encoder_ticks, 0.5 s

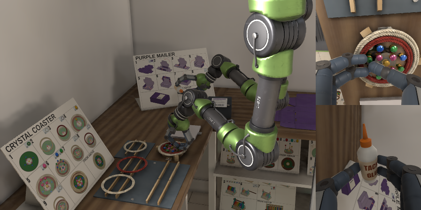R joints 37 2 108 31 -88 -57, 579 -382 932, 90 38 -21, 18 12 98, 26, tips 0 -22 145, 12 22 147, -12 22 146. L joints -38 0 108 -22 -74 -146, 449 -14 810, 0 0 -100, 100 -6 0, 0, tips 0 9 129, 12 -10 132, -12 -5 129. Torso joints 598. Base. Camera -30 1235 1546, 38 -84 -38, -92 -39 -5
2473,2075,3274,2403,1052,1405,26,0,-22,145,12,22,147,-12,22,146,1619,2048,3275,1796,1203,385,0,0,9,129,12,-10,132,-12,-5,129,598,0,0,2048

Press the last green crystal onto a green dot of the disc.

2473,2075,3274,2403,1052,1405,11,0,-14,143,12,16,145,-12,14,144,1643,2075,3267,1849,1135,349,12,0,15,130,12,-14,131,-12,-13,130,598,0,0,2048
